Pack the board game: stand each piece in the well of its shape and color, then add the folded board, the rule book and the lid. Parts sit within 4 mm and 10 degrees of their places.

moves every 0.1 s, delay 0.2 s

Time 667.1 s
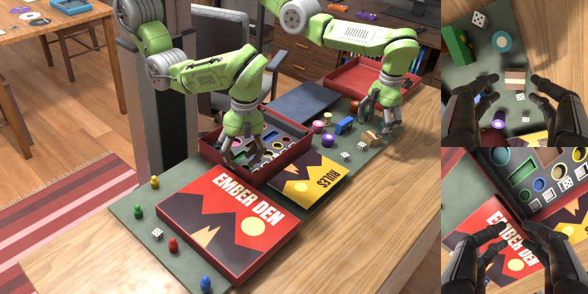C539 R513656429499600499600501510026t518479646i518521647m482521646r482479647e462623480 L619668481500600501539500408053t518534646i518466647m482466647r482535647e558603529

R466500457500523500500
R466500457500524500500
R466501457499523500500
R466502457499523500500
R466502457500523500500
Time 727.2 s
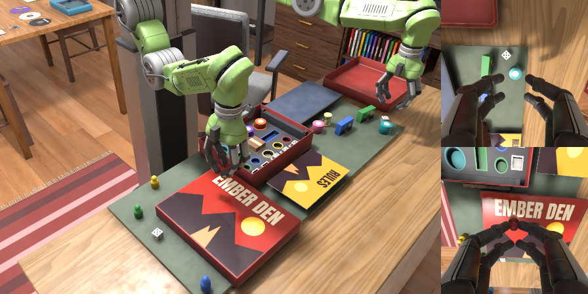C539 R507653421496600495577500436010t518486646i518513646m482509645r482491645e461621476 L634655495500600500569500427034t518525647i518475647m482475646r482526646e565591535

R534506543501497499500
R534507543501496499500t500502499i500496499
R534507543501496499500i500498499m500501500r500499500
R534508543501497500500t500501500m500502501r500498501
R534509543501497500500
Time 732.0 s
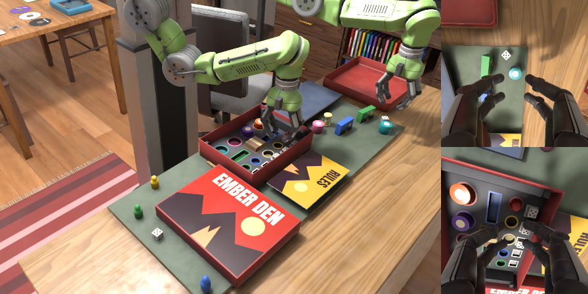C539 R546666470500600496586498449029t518477647i518522647m482521647r482479646e472627493 L634655495500600500569500427034t518525647i518475647m482475646r482526646e565591535

R457495462
R455498465
R453500468500500502500
R451501470
R449502472
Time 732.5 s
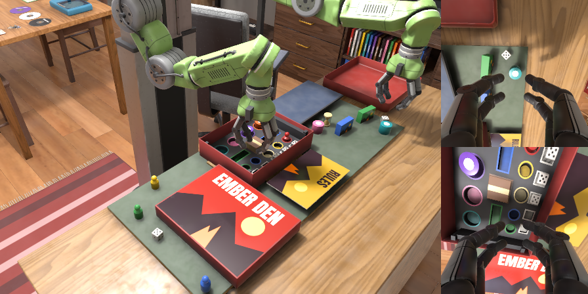C539 R525661451500600496586498449029t518477647i518522647m482522646r482478647e461627490 L634655495500600500569500427034t518525647i518475647m482475646r482526646e565591535

R448503474
R447503476
R446504479
R446505481
R445506484499500502500
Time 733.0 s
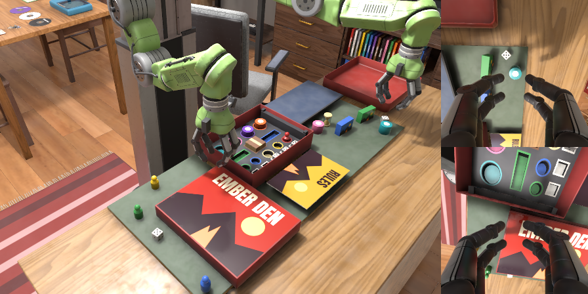C539 R499660438499600496586499449029t518477647i518522647m482522646r482478647e450628492 L634655495500600500569500427034t518525647i518475647m482475646r482526646e566591535

R444506486498501501500
R444507488
R446509490500500502500
R456511493
R468513495501500502500
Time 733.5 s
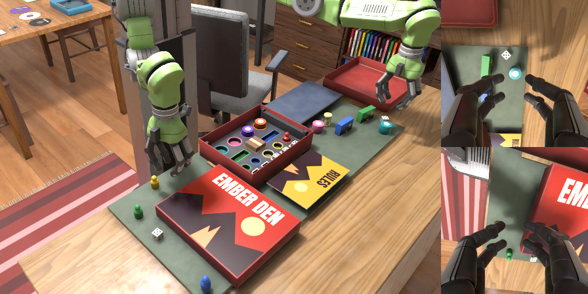C539 R467662430499600494586498448029t518477647i518522647m482522646r482478647e443629498 L634655495500600500569500427034t518525647i518475647m482475646r482526646e566591535

R481510497
R492506498
hold
R498503499
hold
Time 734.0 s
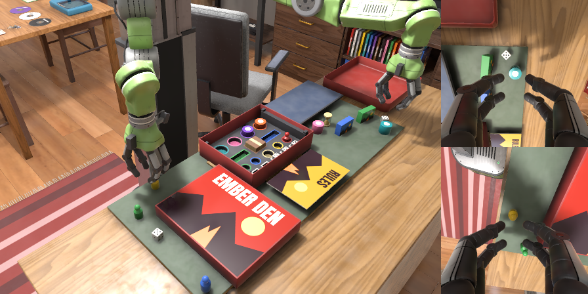C539 R456665429497600495586500448029t518477647i518522647m482522646r482478647e442629500 L634655495500600500569500427034t518525647i518475647m482475646r482526646e566591535

hold
hold
hold
R499503499
R500504499
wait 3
R498509500
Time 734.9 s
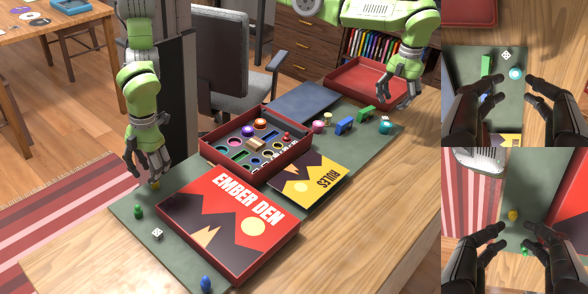C539 R456666429497600495586500448029t518477647i518522647m482522646r482478647e442629500 L634655495500600500569500427034t518525647i518475647m482475646r482526646e566591535

R499516501
R499518502
R499516502
R499512501
R499509500
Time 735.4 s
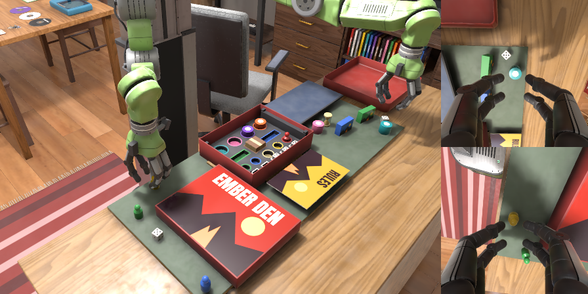C539 R456671429497600495586500448029t518477647i518522647m482522646r482478647e442631502 L634655495500600500569500427034t518525647i518475647m482475646r482526646e566591535

R499506499
R499505499
hold
hold
hold
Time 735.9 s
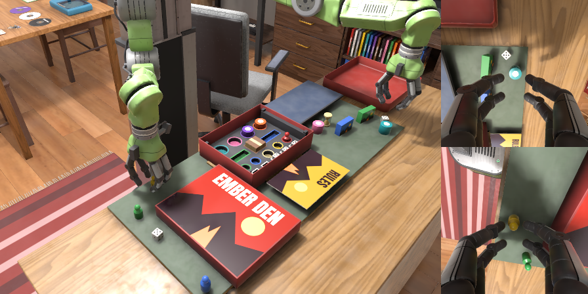C539 R456674430497600495586500448029t518477647i518522647m482522646r482478647e442631503 L634655495500600500569500427034t518525647i518475647m482475646r482526646e566591535

hold
R498502499t500504500i500496500m500498500r500503500
R497502499t500506500i500494500m500495500r500505500
Rr500505500
Rt500506500i500494500m500495500r500505500
Rm500495500r500505500
Rt500504499i500494498m500496499r500505499
Rt500510496i500486494m500487495r500513495
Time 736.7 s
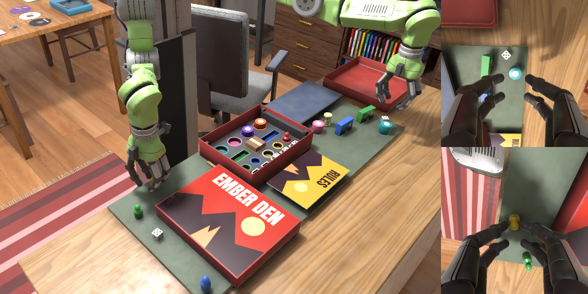C539 R456674430497600495586500448017t518484647i518517647m482517646r482483647e442631503 L634655495500600500569500427034t518525647i518475647m482475646r482526646e566591535

R499500499t500501500i500499500m500499500r500501500
R500494499
R502487499i500501501
R510479500499500500500
R520473501498500499500
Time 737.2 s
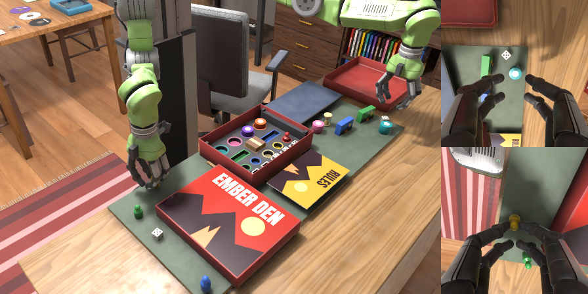C539 R456672429497600495586500448011t518486647i518514647m482511645r482489645e442631502 L634655495500600500569500427034t518525647i518475647m482475646r482526646e566591535

R533473502494500497500t500500499
R542476504491500496500
R548483507493500496500
R550488508497500496500
R551492509502499497500t500501500
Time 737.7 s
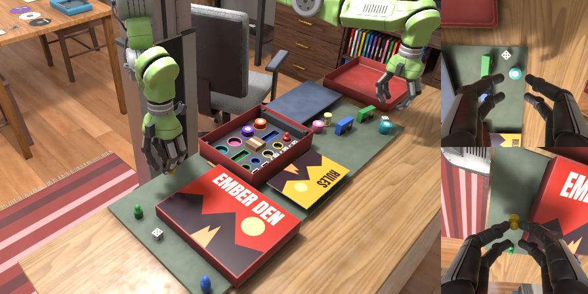C539 R470659430500599486585493449012t518486647i518514647m482513646r482487646e442630501 L634655495500600500569500427034t518525647i518475647m482475646r482526646e566591535

R552494510505499499500
R552497514508500502500
R552499517509500504500
R550500521507500504500
R548501523i500499499
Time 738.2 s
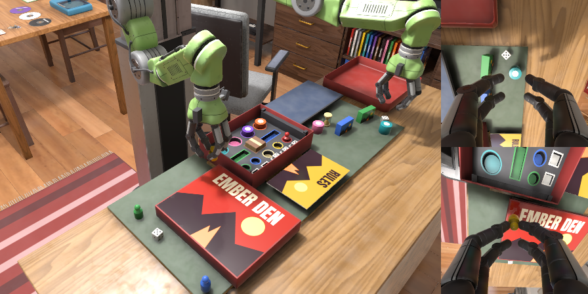C539 R498653436501599489585494448012t518486646i518514647m482513646r482487646e450626493 L634655495500600500569500427034t518525647i518475647m482475646r482526646e566591535

R546503527
R544506530
R542508532
R539511534
R535517536501500499500
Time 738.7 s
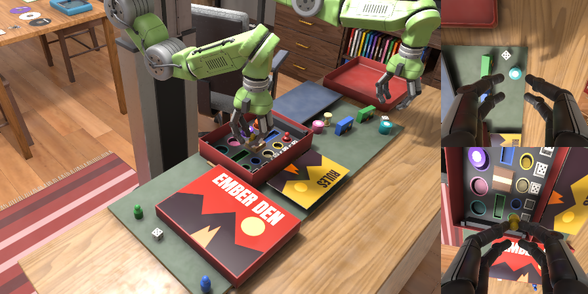C539 R524654449496600495586501448012t518486646i518514646m482513646r482487646e462620489 L634655495500600500569500427034t518525647i518475647m482475646r482526646e565591535

R530523535t500501500
R520526526
R510526515
R502519507
R499509502
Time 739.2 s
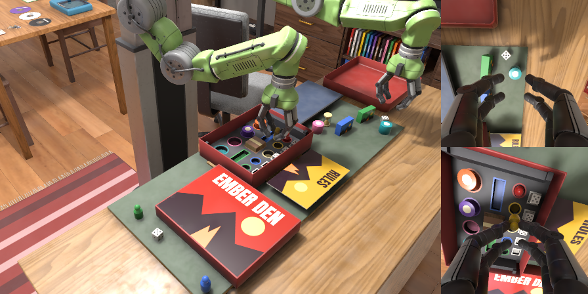C539 R541661466496600496585501448011t518486647i518514646m482513646r482487646e471625492 L634655495500600500569500427034t518525647i518475647m482475646r482526646e565591535

hold
hold
hold
Ri500498500
hold
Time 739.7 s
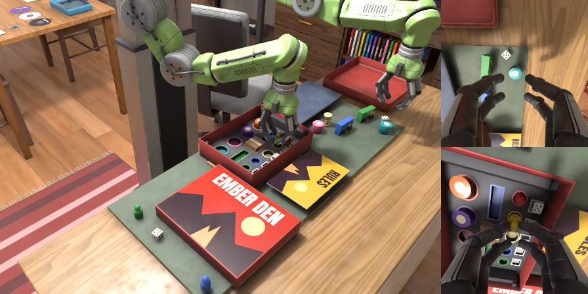C539 R543668469497600496586500448011t518487647i518514646m482513646r482487646e470626493 L634655495500600500569500427034t518525647i518475647m482475646r482526646e565591535

R498500499
hold
R498500499
hold
hold
R498504499
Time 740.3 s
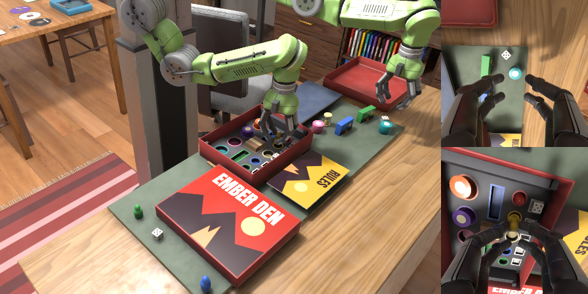C539 R543667468497600496586500448011t518486647i518513647m482513646r482487646e470626492 L634655495500600500569500427034t518525647i518475647m482475646r482526646e565591535

R498508499
R498511499
R499511499
R498509499
R498507500
R498505500
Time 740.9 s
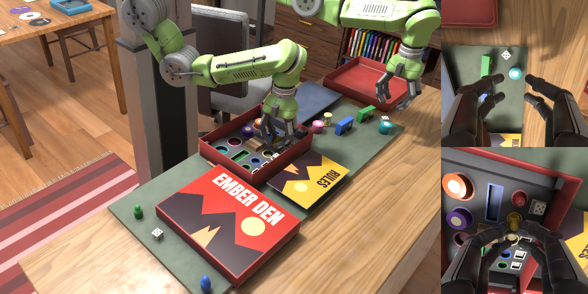C539 R543671468497600496586500448011t518486647i518513647m482513646r482487646e470627493 L634655495500600500569500427034t518525647i518475647m482475646r482526646e565591535

hold
R498502499
Ri500499499
hold
hold
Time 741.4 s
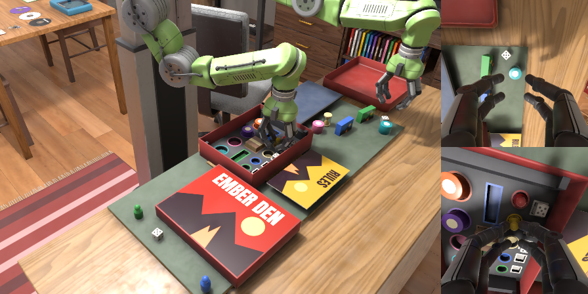C539 R543673468497600496586500448011t518486647i518513647m482513646r482487646e469627493 L634655495500600500569500427034t518525647i518475647m482475646r482526646e565591535

hold
hold
Rt500495499i500505499m500506500r500494500 L497512499t500498500i500503500m500502500r500498500
Rt500490499i500510499m500509500r500491500 L498524498500499500500t500494498i500508498m500507498r500493498
Rt500490499i500510500 L497530498t500498500i500502500m500501500r500498500
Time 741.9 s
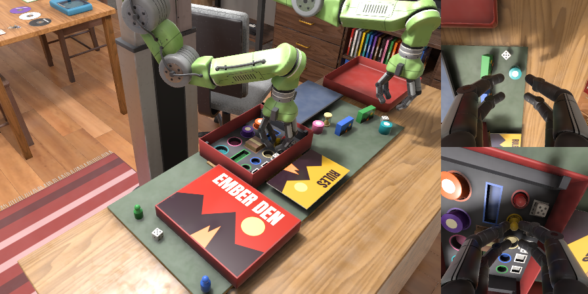C539 R543673468497600496586500448011t518486647i518514646m482513646r482487646e469627493 L634655495500600500569500427034t518525647i518475647m482475646r482526646e565591535

Rt500495500i500506501 L497527499t500501500i500499500
Rt500499501 L497518501r500503501
R498499499499499500500t500501501i500500501 L497507501m500498501
R496493498499498500500 L497501501
R493486495500495500500
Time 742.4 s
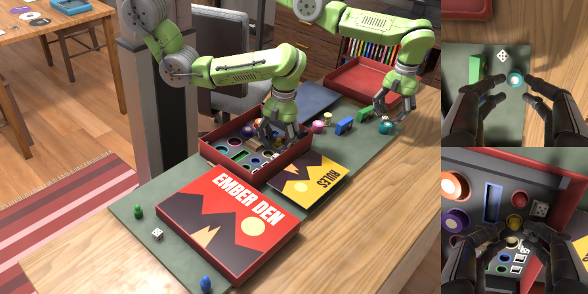C539 R543673468497600496586500448030t518477646i518523646m482522646r482478646e469627493 L634667494500600500570500428030t518523646i518477646m482477646r482523646e566594534

R485481487501486500500
R477478478501476500500
R469480470501468500500
R465484465500463500500
R463489463500461501500
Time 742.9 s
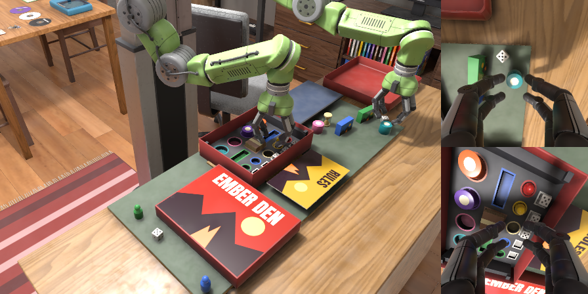C539 R539666465498600495592500462029t518478647i518523647m482522646r482478646e466627492 L634668494500600500570500428032t518524646i518476646m482476647r482524646e566595534

R463492463500460501500
R464494464500460501500
R463495464500460502500
R463497463500460502500
R463498463500461501500
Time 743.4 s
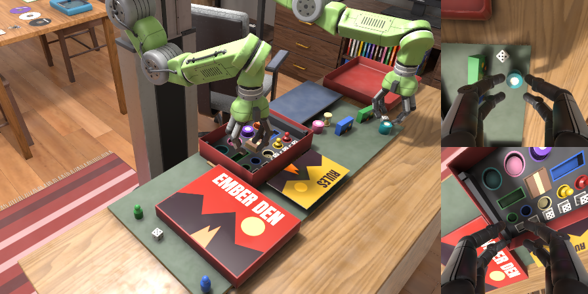C539 R519658445503600496593499536029t518478647i518523647m482522646r482478646e458624490 L634668494500600500570500428032t518524646i518476646m482476647r482524646e566595534

R464498464500461501500
R464498464500460502500
R464499464499460502500
R464499464499460501500
R464500464499461501500
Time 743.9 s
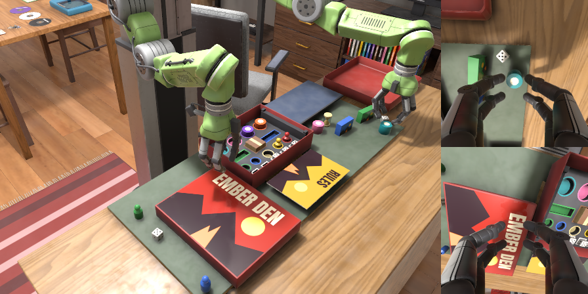C539 R500655427503600499546500589029t518478647i518523647m482522646r482478646e454618485 L634668494500600500570500428032t518524646i518476646m482476647r482524646e566595534

R463500464499461502500
R464500464499460502500
R464500464499460501500e499479487 Le511497505
R465501463499461501500
R466501465499462501500
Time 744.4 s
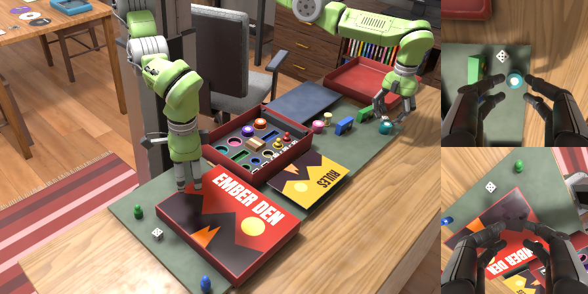C539 R481654408502600500475500597029t518478647i518523647m482522646r482478646e451612475 L634668494500600500570500428032t518524646i518476646m482476647r482524646e566595534

R470502470499467501500 L496501501501500500500
R477502476498474501500 L497500501
R487502485498485501500
R495502494499494500500
hold
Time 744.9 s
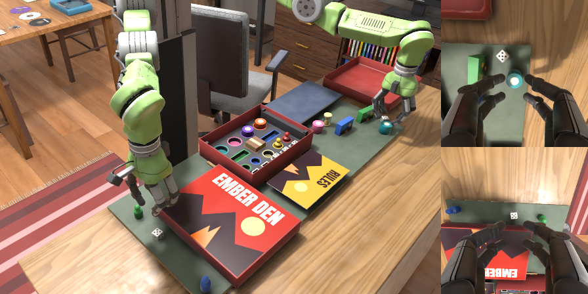C539 R465654392501600500423500564029t518478647i518523647m482522646r482478646e448604464 L634668494500600500570500428032t518524646i518476646m482476647r482524646e566595534

R499502499 L497499501
hold
hold
hold
hold
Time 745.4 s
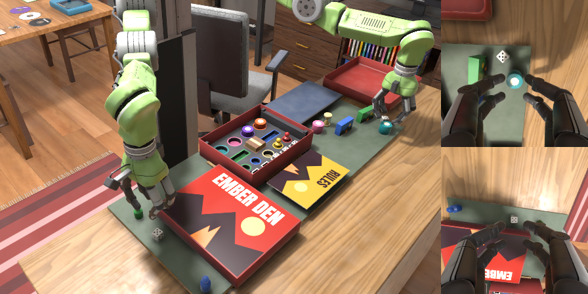C539 R464654391501600499420501559029t518478647i518523647m482522646r482478646e447603463 L634668494500600500570500428032t518524646i518476646m482476647r482524646e566595534

hold
R500503498
hold
hold
hold
Re506504509 L497506501e511504505
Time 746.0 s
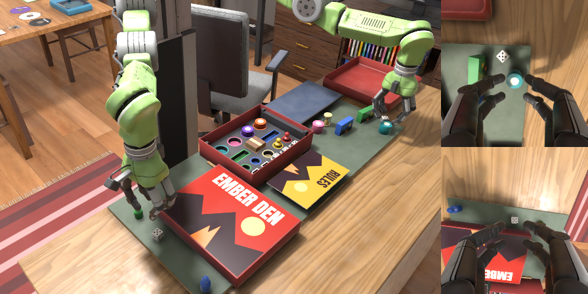C539 R464654391501600499420501560029t518478647i518523647m482522646r482478646e448603463 L634668494500600500570500428032t518524646i518476646m482476647r482524646e566595534

L497512501e512504505
L497514501
L498511501499501500500
L497510501
L497506501
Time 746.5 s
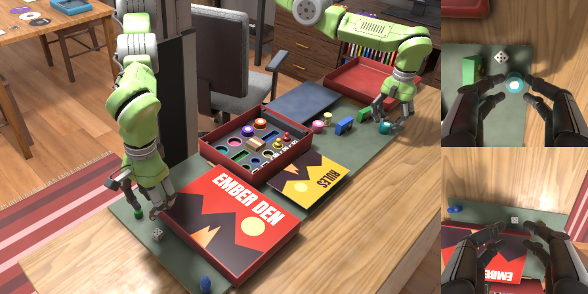C539 R464654391500600499420501560029t518478647i518523647m482522646r482478646e448605463 L634673494500600501569501428032t518524646i518476646m482476647r482524646e567597534

L496503501
L496502501
hold
hold
hold
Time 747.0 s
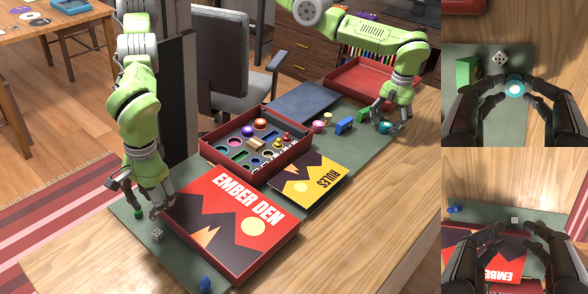C539 R464654391501600499420501560029t518478647i518523647m482522646r482478646e448605463 L634675494500600500569500428032t518524646i518476646m482476647r482524646e567598534

hold
hold
L498499501
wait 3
Lt500496500i500504500m500505500r500496500
hold
Lt500496500i500504500m500505500r500496500
Lt500496500i500504500m500505500r500496500
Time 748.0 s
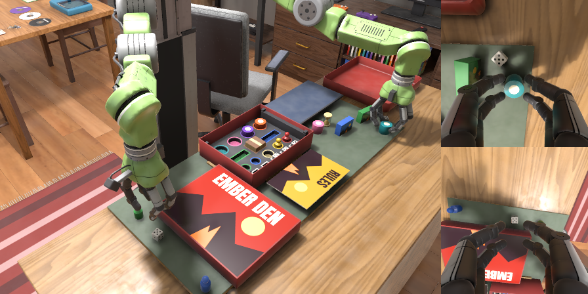C539 R464654391501600499420501560029t518478647i518523647m482522646r482478646e448605463 L634675494500600500569500428031t518523646i518477646m482477647r482524646e567598534

Lt500499500i500501500m500502499r500499500
Lt500493498i500511497m500512496r500489497
Lt500499500i500502500m500501500r500498500
L496498501t500496499i500506498m500506498r500494498
L496492501t500490496i500513494m500515494r500486494
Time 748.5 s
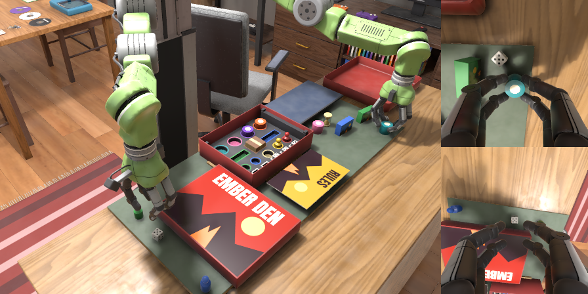C539 R464654391501600499420501560029t518478647i518523647m482522646r482478646e448605463 L634675494500600500569500428019t518518646i518483646m482484646r482518646e567598534

L494485500t500485494i500520491m500522490r500479491
L486476498t500492497i500510496m500512495r500489496
L477471496501500500500m500510496
L465471493502500501500t499496499i500507498m500507498r500492498
L456475490502500502500r500491497
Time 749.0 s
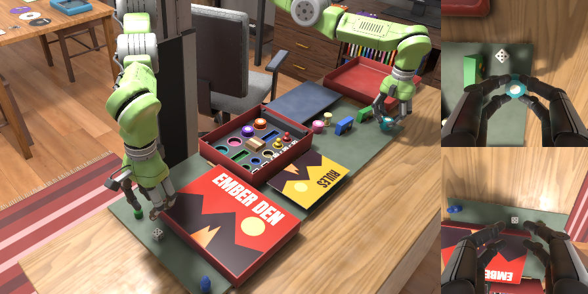C539 R464654391500600499420501560029t518478647i518523647m482522646r482478646e448605463 L633671494500600499569500428011t519514645i518487644m482488645r482514645e565599535

L450481488502500502500t499495498m500508497
L447486488503500503500t499496498i500507498m500508497r500492497
L446490488503500503500t499497499i500505499m500506498r500494498
L446492488503500503500t499498499i500503499m500504498r500496498
L446495487503500503500t499498499
